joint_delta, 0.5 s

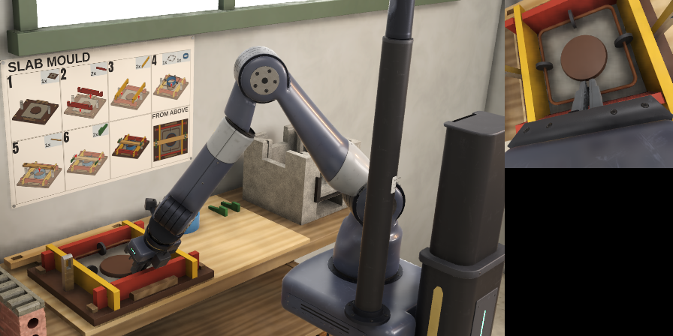R joints -54 49 97 -69 30 -65, 439 336 61, 58 -1 -81, -2 -100 0, 6. Torso joints 460. Base. Camera -774 1233 879, 65 -67 -35, -71 -71 4

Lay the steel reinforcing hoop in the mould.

R500501500500500500516 B500500500
